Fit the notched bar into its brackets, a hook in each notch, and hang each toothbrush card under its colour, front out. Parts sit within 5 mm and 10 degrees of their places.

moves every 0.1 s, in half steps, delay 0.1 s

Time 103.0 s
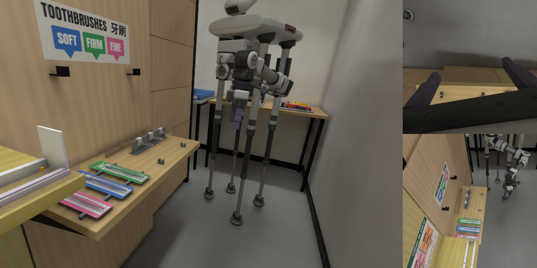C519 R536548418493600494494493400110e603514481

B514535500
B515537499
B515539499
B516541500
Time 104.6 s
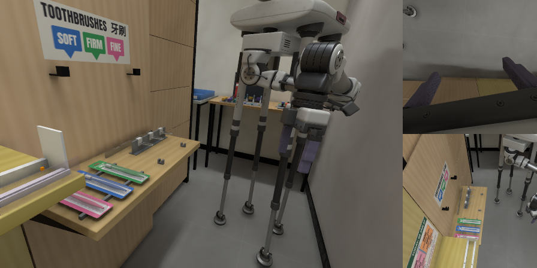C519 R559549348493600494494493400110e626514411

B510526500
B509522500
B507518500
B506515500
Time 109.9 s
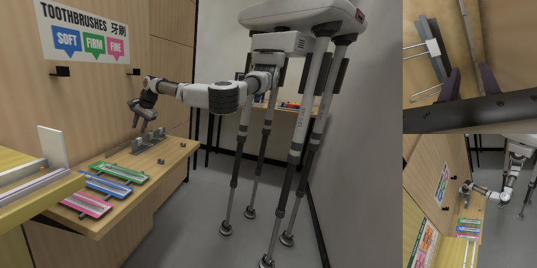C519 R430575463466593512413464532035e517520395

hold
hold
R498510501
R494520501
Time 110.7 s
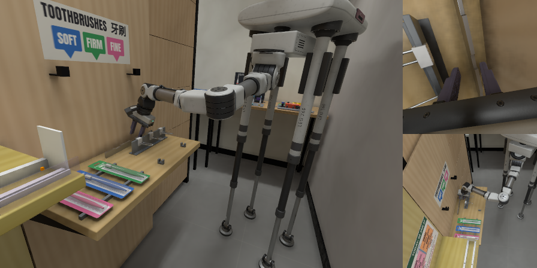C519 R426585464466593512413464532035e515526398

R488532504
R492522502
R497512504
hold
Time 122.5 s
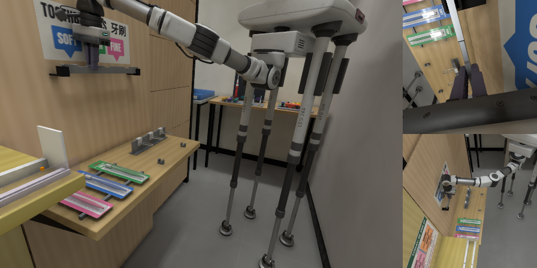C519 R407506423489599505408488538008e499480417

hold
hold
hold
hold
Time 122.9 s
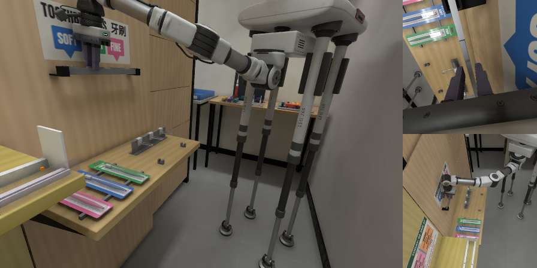C519 R407506423488599505408487538019e499480416

R502496499
R505488497501500502500
R514474493
R524462490502500504500
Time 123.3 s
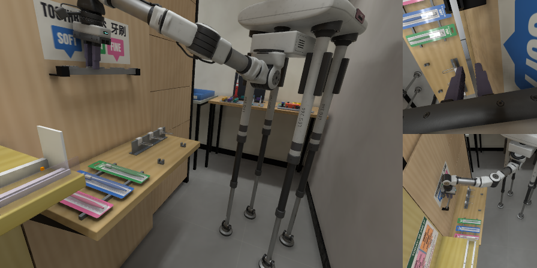C519 R409502422487599505409486538019e500479415

R543466482505500509500
R565480473507500514500
R578496469507502519500e599526395
R584506470507506521500e609534401
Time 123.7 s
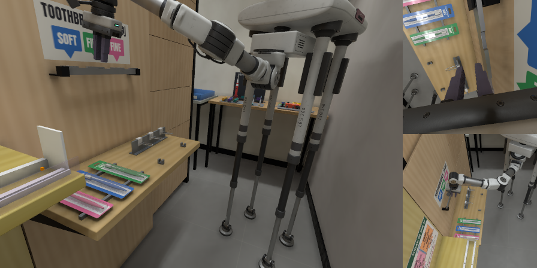C519 R421499417477597509411476538019e515481398

R573520485503516519500
R555534498498524514517
R535546511494530510500
R524552519490532507500
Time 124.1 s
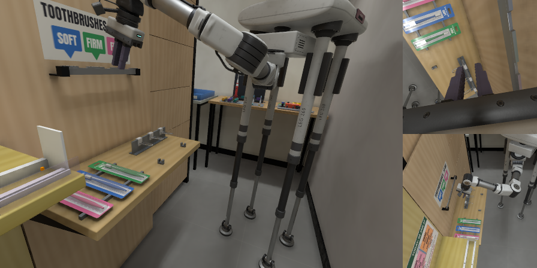C519 R434507416468594512423466555019e531490385

R517554525488534506500
R517556525488536506500
R517556525488536506500e517534489
R516554523488534506500e521528489
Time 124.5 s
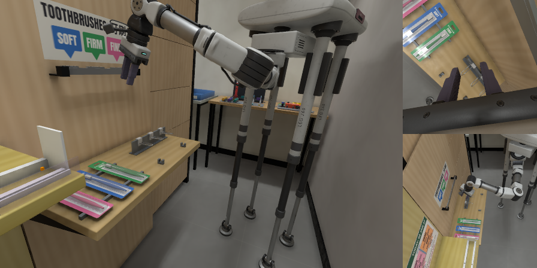C519 R438519422466593512443469576036e534499383

R516552526488534506500
R517556525488534506500
R516554523488534506500
R517554525488536506500
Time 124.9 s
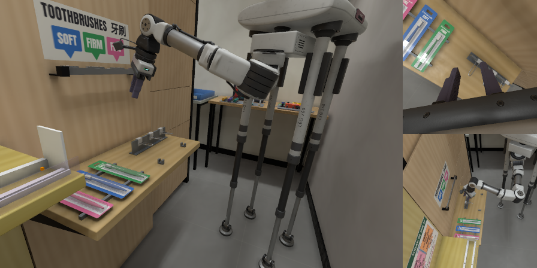C519 R441530426465593512463474589036e538506381

R517552525488536506500e516528496
R516554523488534506500e516528496
R516554523488534508500e516526496
R516554523488534508500
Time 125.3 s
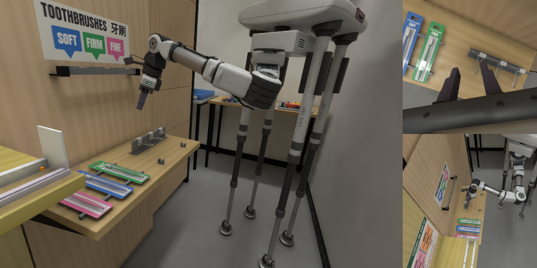C519 R445543432463592513492483598036e542512380

R517552525488534506500
R518554527488534506500
R517554525488534506500
R516554523488534506500
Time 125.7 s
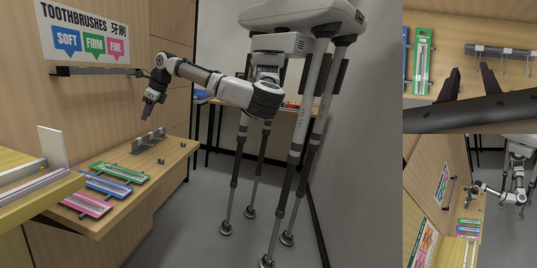C519 R449555437462591515519492598036e545519380

R512556523488532506500e510520502
R506562524489528506500e506522503
R497564520493520504500e497528508
R487566518496512502500e493530508
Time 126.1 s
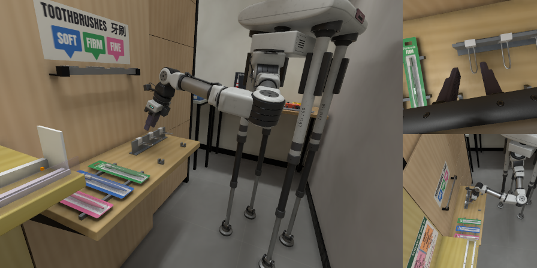C519 R449568442462591516537500593036e546525381

R484554513496506502500
R486536507
R493518504
hold
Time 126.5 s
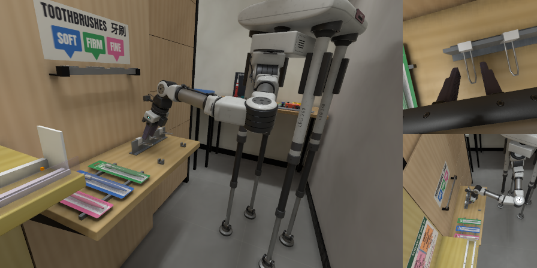C519 R447575444461591515538501592036e543528383

hold
R496504500
R491512500
R486522503501502502500
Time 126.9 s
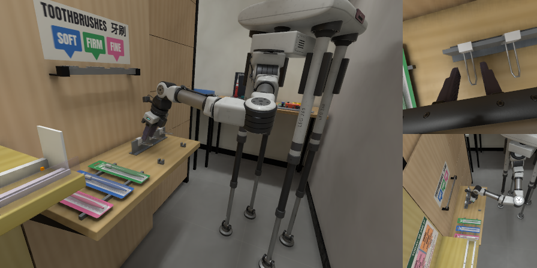C519 R446576444461591515538501592036e543529383

R482530505
R483532506
R485530506
R490524503
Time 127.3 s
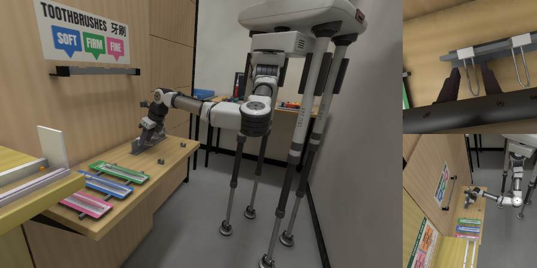C519 R442583445461591516539501592036e541533385

R495516503
R496508502
hold
hold
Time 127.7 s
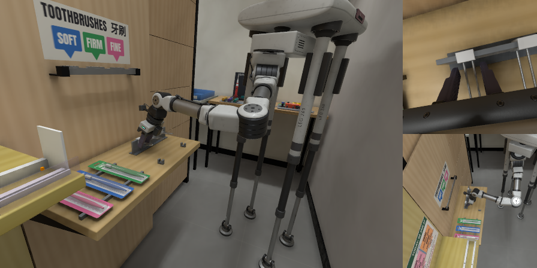C519 R442585445461591516539501592036e540534386

R500498500500500500479
hold
hold
hold
hold
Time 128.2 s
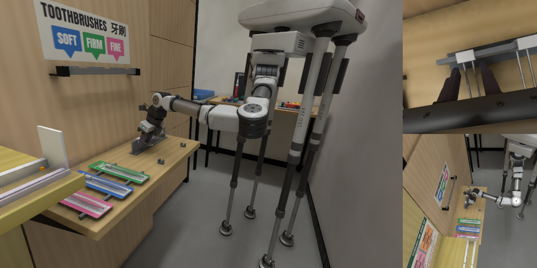C519 R442585445461591516539501592018e540534386

hold
hold
R500490500
R499476498e495482496
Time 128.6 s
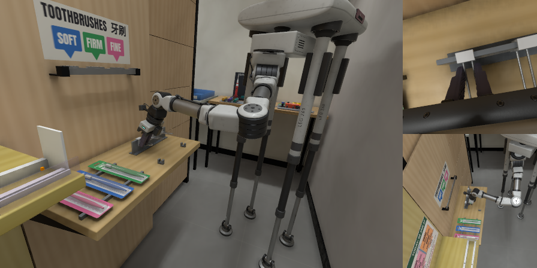C519 R442584445461591516539501592018e540534386

R499454498e494470492
R497436495e494462489
R489420479
R481412463499500498500
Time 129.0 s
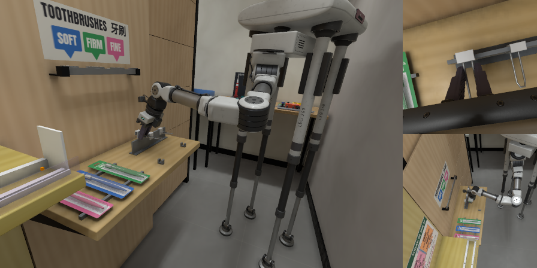C519 R440571443461591516539501592018e538526384

R473408453
R470408450
R473408451501500497500e487444496
R473408451e486442498
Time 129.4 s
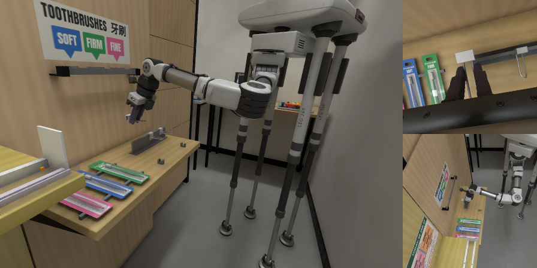C519 R434549431463591516539500592018e536515383

R472406449e481444503
R472408449
R473408451497500499500
R472406449
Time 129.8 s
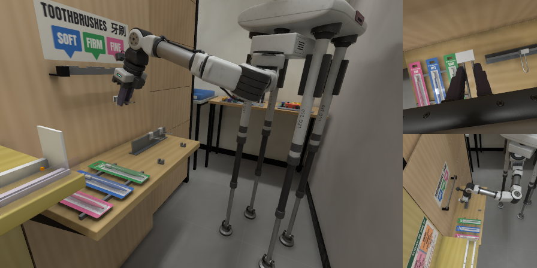C519 R428528421463592515539501592018e532504384

R471408452e476444515
R471410452e475440517
R466418457499498498500
R460430467
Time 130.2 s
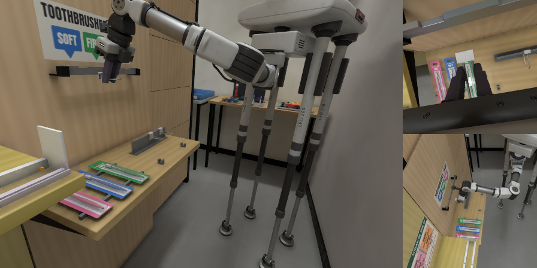C519 R421509411464592515539500592018e526491388

R451454487
R445476503
R454494508
R471500508
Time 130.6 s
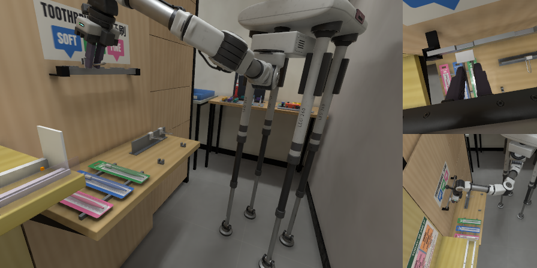C519 R411504411464592515539500592018e515486396

R487502505
hold
hold
R495504503
R489510506
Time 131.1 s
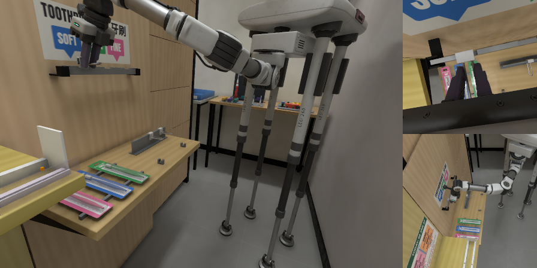C519 R410504412464592514538501592018e514486398

R490516507
R495520503
R496522502e508508494
R498524501
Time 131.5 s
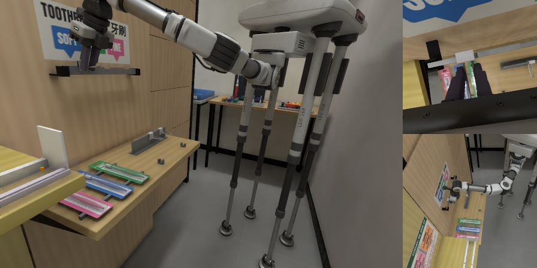C519 R409508412464592514538501592018e513488397

R499522503
R499518503
R498512501
hold
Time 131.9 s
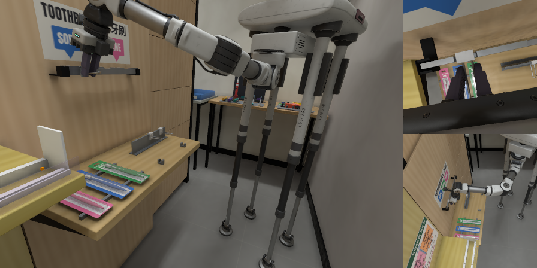C519 R409512412464592514539501592018e514490396

R498504501500500500500
hold
R500502500
hold
hold
hold
R500500500
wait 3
R500500500500500500518
hold
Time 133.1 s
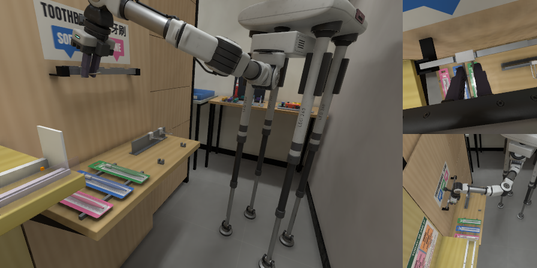C519 R409512412464592515539501592018e514490396

hold
hold
hold
R505502497
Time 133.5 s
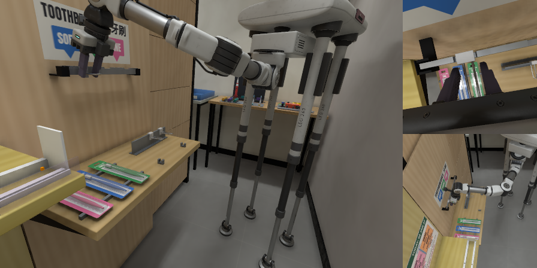C519 R409512412464592515539501592036e514490396

R513502495
R529500487
R550498479
R567496472
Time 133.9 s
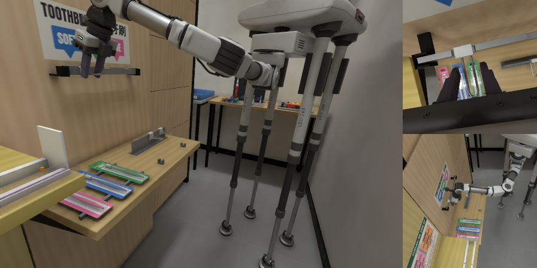C519 R415512410463592514539501592036e520491392

R576498472e572508456
R577506483
R572518501
R561536527
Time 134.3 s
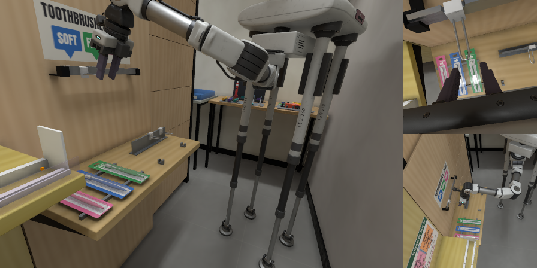C519 R429513406463592514538501592036e535495383

R546554550
R537562567e529534487
R533564573501500502500e522532491
R534566575
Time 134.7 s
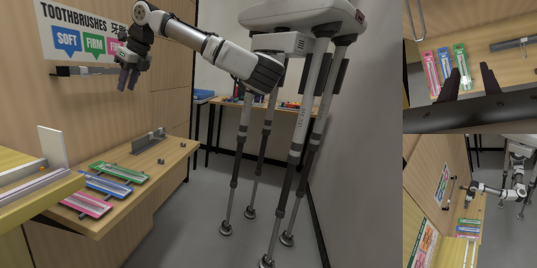C519 R439524417463592514538501592036e542502380

R534566575
R532566576
R531566574e501534502
R531566574e499532503
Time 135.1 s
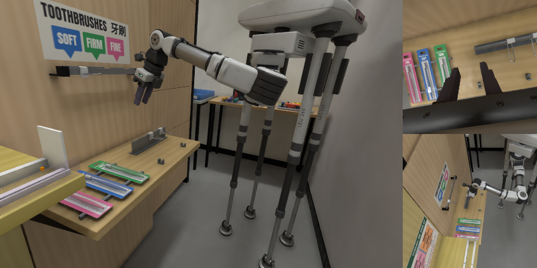C519 R447541435462592514538501592036e543511380

R533566573503502501500e499528503
R534566575e496530505
R533566573
R524566569500500500500
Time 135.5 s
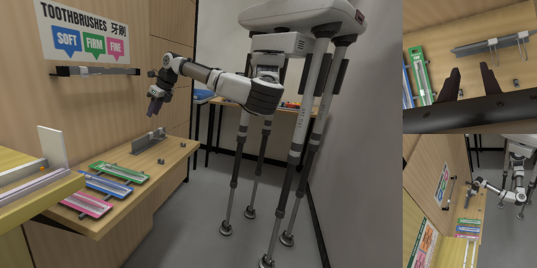C519 R454553449462591515539501592036e542517381

R516572562
R503570546
R491564531501500502500
R487550518
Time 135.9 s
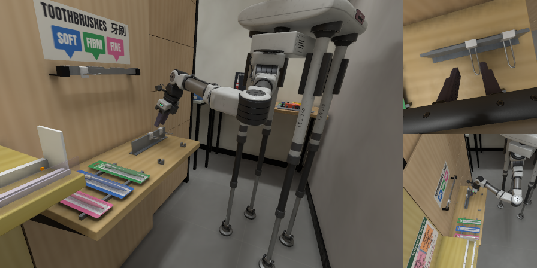C519 R456568461462591515539501592036e537526384

R489534510500500500500e488510508
R493518504
hold
hold
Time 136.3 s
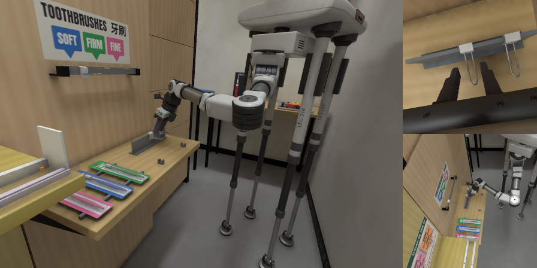C519 R454575463461591515539501592036e535528386

R500502500
R494510501
R490520503
R485532506
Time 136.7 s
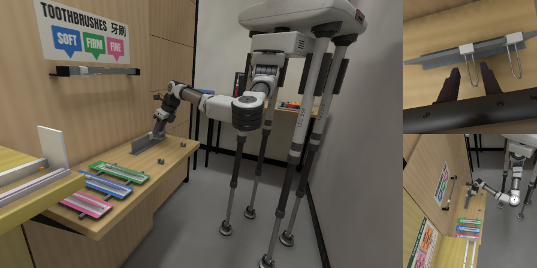C519 R453577463461591515539501592036e535529386

R481540507
R484536508
R489526506
R495514503
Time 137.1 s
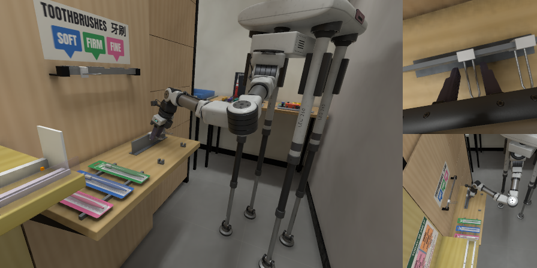C519 R450585465461591515539501592036e533533389

hold
hold
R500500500500500500479
hold
hold
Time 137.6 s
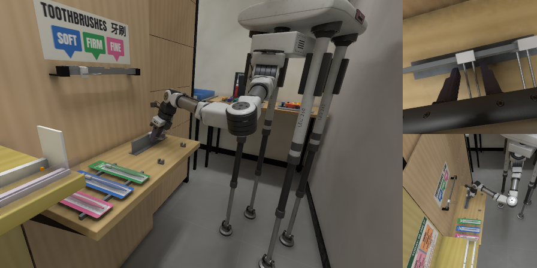C519 R449585465461591515539501592027e533533389

hold
R500498500
R500488500
R502476499
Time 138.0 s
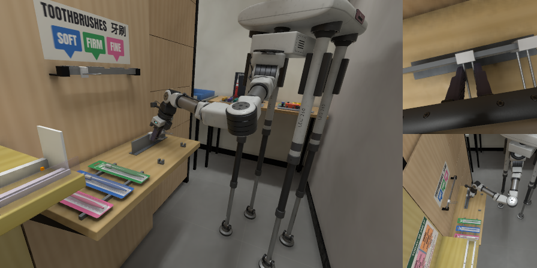C519 R449584465461591515539501592017e533533389

R501456497e496474493
R497438495e494462489
R490420480
R481412467
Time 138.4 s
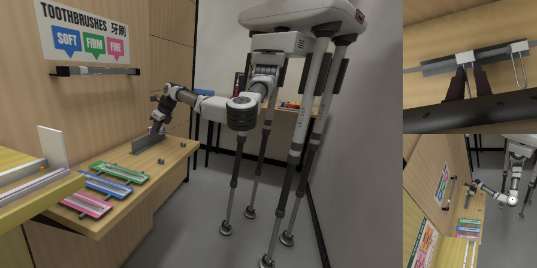C519 R449572463461591515539501592017e532526387

R476408458
R474406455499500498500e497446490
R473406453e493444495
R473406456499500498500e492448497
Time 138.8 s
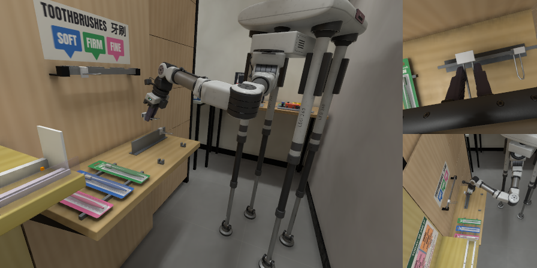C519 R444554455462591515539501592017e531515385

R473408456e493450499
R472408454e495444498
R473408453499500498500
R474406455
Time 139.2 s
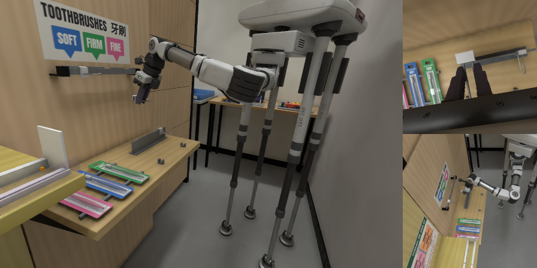C519 R438533445463592515539501592017e530503385

R473404456
R473410456499500498500e486446512
R468418460
R461430473
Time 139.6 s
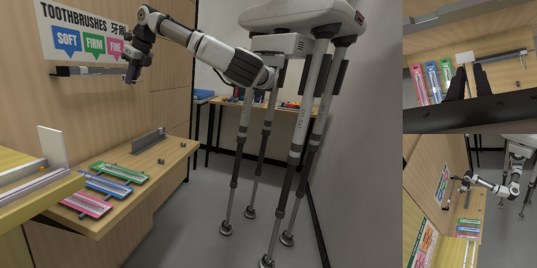C519 R432513435464592515539500592017e526492388

R452456489
R445478503
R455494510
R472500510
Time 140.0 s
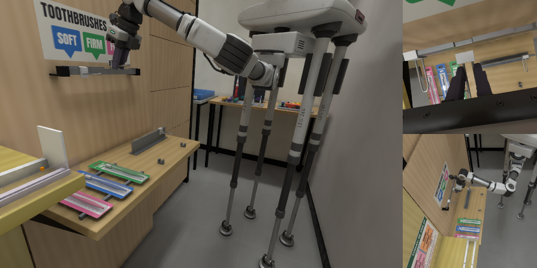C519 R422504434465592515539500592017e518488394

R487500505
hold
R500500500
hold
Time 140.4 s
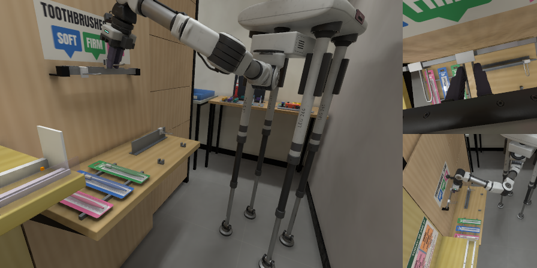C519 R419504435464592514539501592017e516488395

R500502500
R495506503
R491510505
R491514505499500498500
R496520502e502500499
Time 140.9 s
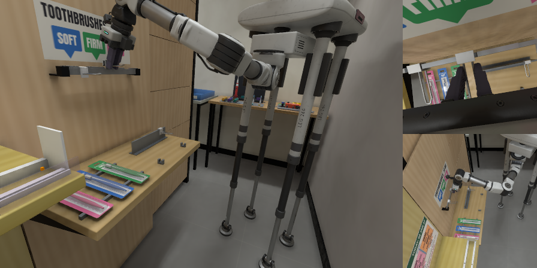C519 R418506435464592514539501592017e515489396

R498522501e504504495
R500524500
R500522500
R500518500
